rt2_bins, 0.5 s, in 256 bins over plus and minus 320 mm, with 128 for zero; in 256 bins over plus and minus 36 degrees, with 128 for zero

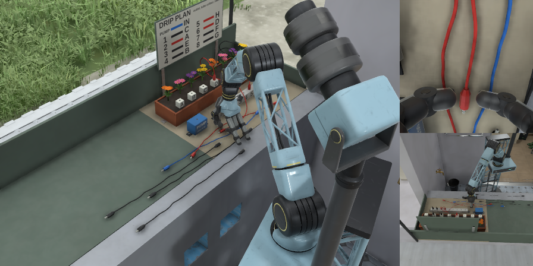R 560 -508 925, 4 9 -99, -94 33 0, 24, tips 0 -25 158, 30 122 159, 0 23 160, -30 122 159. Camera -88 957 2276, 36 -67 -65, -88 -47 0

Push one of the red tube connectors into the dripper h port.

0 129 129 124 128 128 124 219 128 129 128 128 128 128 128 128 128 128 128 128
